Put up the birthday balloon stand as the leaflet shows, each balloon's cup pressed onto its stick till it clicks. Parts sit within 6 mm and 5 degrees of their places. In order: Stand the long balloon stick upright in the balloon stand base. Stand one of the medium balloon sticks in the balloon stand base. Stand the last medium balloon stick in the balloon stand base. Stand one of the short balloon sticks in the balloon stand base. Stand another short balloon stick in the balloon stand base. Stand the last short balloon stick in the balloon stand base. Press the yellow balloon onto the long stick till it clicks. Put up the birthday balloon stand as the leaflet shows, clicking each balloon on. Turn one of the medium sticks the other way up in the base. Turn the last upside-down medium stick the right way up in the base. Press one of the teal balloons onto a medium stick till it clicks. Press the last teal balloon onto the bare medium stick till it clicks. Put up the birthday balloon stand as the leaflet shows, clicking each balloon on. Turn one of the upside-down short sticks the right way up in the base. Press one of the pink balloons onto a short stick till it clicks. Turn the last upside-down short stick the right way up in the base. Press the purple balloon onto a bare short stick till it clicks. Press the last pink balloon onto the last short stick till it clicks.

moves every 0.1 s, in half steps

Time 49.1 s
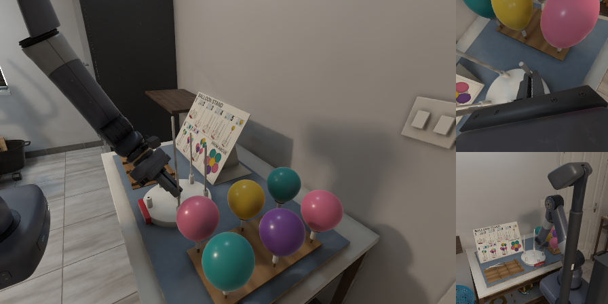C526 R470594375569571486480501402006e406473363

hold
hold
R500500498
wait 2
R500500498
R500504498
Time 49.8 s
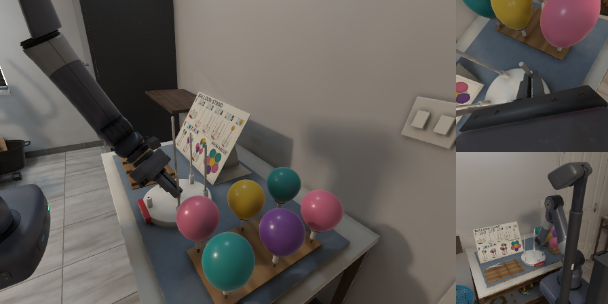C526 R470594375569571486480501402006e407473364

R500508498
R500510498
R500510498
R500510498
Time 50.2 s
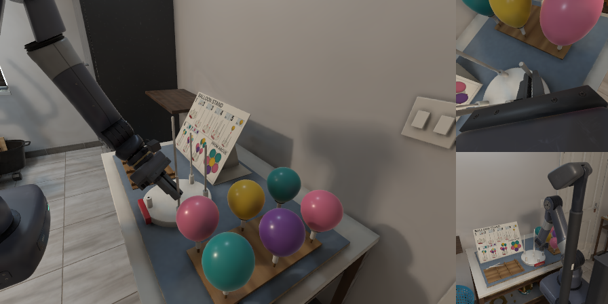C526 R470597375569571486480501402006e408474365

R500512498
R500512498
R500510498
R500510498
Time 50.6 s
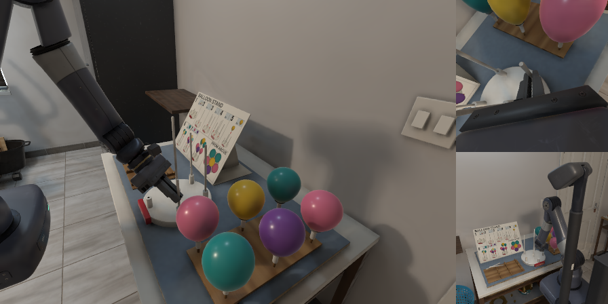C526 R470599375569571486480501402006e410476366

R500512498
R500512498
R500510498
hold
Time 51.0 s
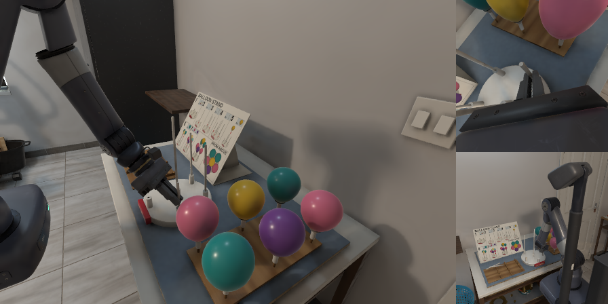C526 R470602375569571486480501402006e412478368

hold
hold
R500500498500500500520
hold
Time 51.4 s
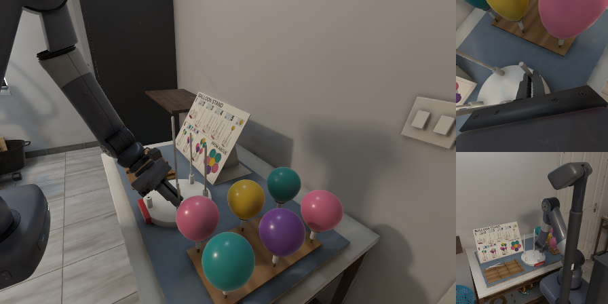C526 R470602374569571486480501402012e412478368

hold
hold
hold
hold
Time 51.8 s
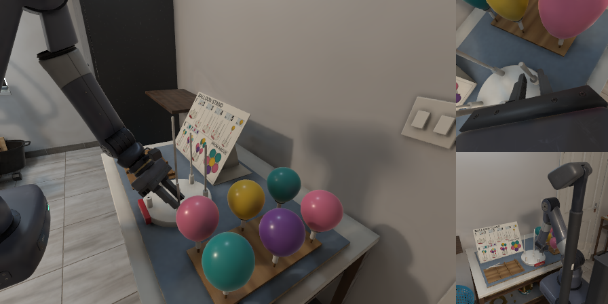C526 R470602374569571486480501402026e412478368

R492490500
R478476504
R465466511500502500500
R457460520502504500500
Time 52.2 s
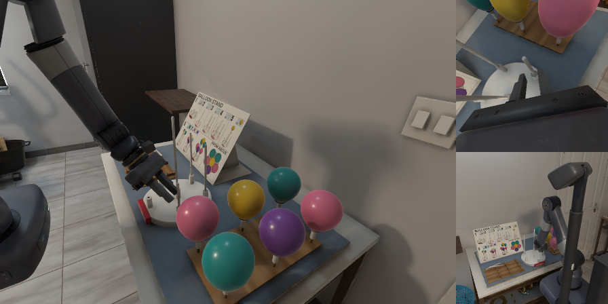C526 R464597376569571486479501402026e407475367

R452464538507508503500
R452476560509514506500
R455490584514522512500
R456502600517528517500
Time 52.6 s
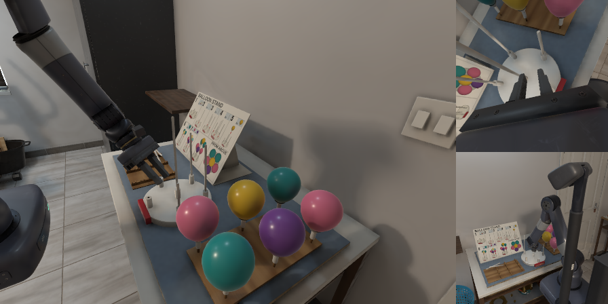C526 R454592391562577484467507406026e397471369

R457508608520530521500
R457512614521530525500
R459514618521532526500
R463514615519532527500
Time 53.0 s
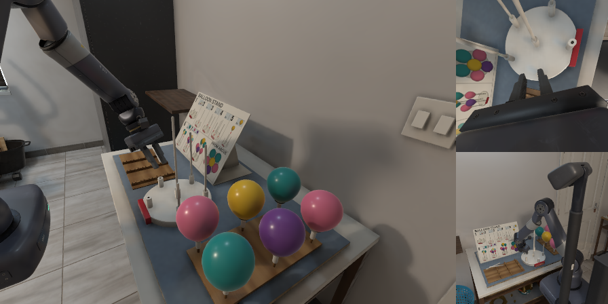C526 R445595417544588484444513418026e394476378

R461514617520532529500
R463512615522530530500
R464512613522528530500
R465514606520528531500
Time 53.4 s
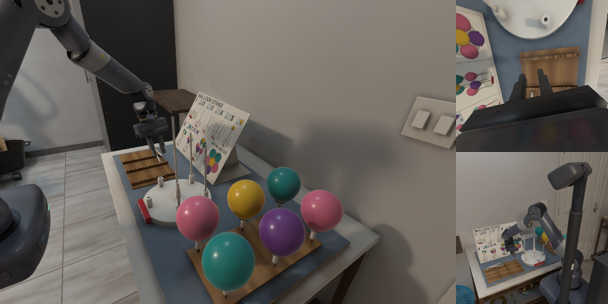C526 R437598442520597490425509434026e397484388

R469514595518526529500
R476514578515520524500
R481516563512516518500
R487520541509512513500
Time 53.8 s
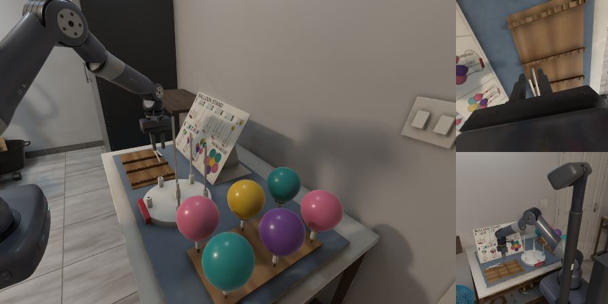C526 R432601458503600498416501446026e400493396

R492522524506508509500
R496524509
R498518502502500502500
R500508498
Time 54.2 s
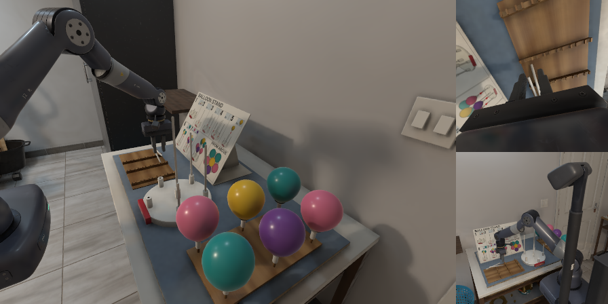C526 R431606461500600500415500447026e401497399

hold
hold
hold
hold
R499514496500502500494
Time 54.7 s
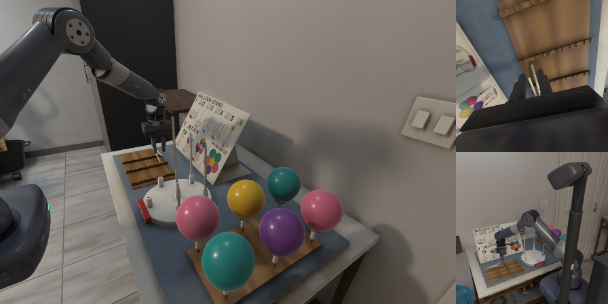C526 R431606461500600500415500447026e401497399

R497532496
R497542494
R499544496
R499536496
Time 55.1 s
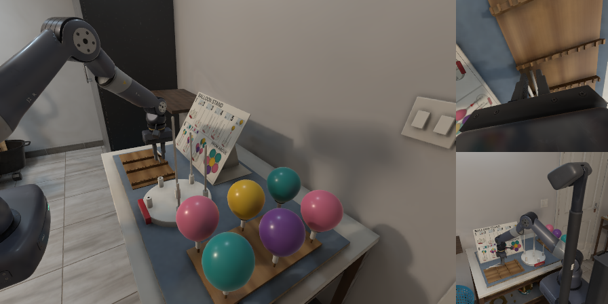C526 R431615460500600500415500448020e402501402

R500524498
R500512498
hold
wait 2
R499500496
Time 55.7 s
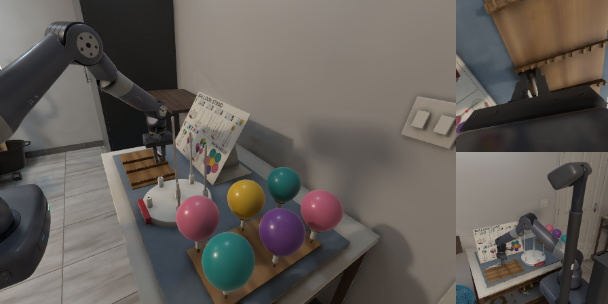C526 R431618460500600500415500448020e403503403

R499504496
R500504498
R500504498
R500504498
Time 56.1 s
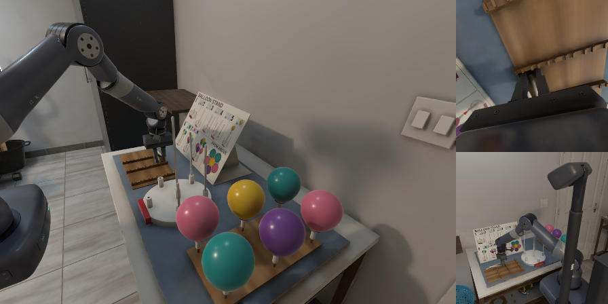C526 R431619460500600500415500448020e403504403

R500504498
R500498498
hold
hold
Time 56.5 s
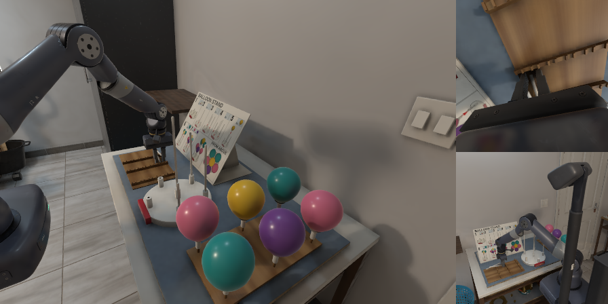C526 R431619460500600500415500448020e403504403

hold
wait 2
R500498498502500500493
hold
hold
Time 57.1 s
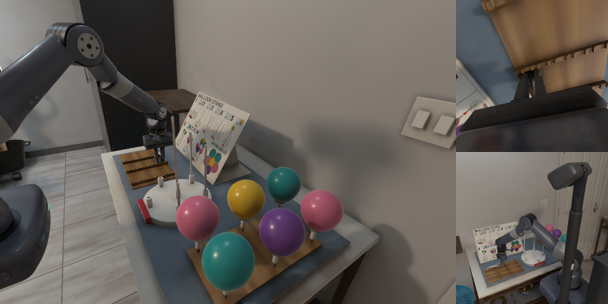C526 R431619460500600500415500448013e403504403

hold
R500498498500500500487
hold
hold
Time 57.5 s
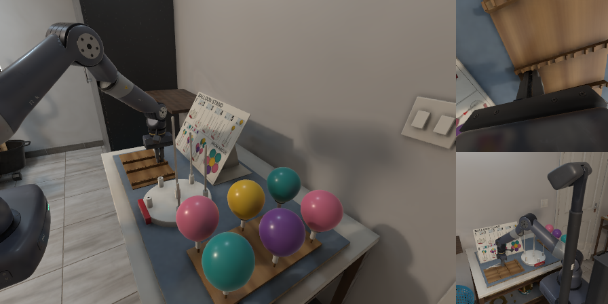C526 R431619460500600500415500448006e403504403

hold
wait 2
R500478498
R499458496
R499444492498500498500
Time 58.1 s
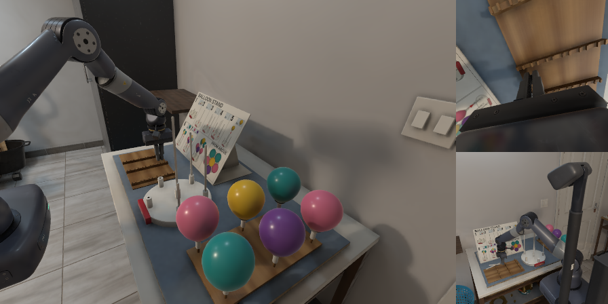C526 R431614460500600500415500448006e403501402

R499442486493500497500
R500452467486500492500
R499468451479498488500
R499492449479496488500
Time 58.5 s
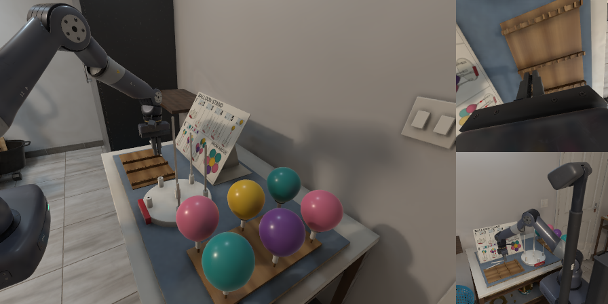C526 R431605453507599489415500447006e399495398

R500512455482498489500
R500534469488500492500
R499548484
R497544494
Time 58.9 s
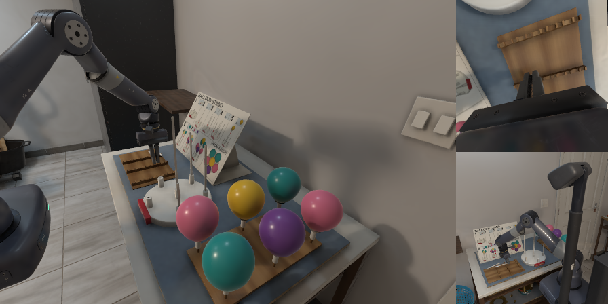C526 R430613448511598482415500447006e399498401

R500532498
R500516498
hold
R500498498
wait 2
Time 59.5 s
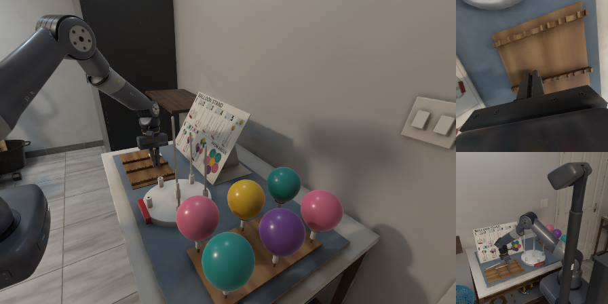C526 R430616448511598482415500447006e400500402

hold
hold
R500498498500500500510
R500498498500500500508
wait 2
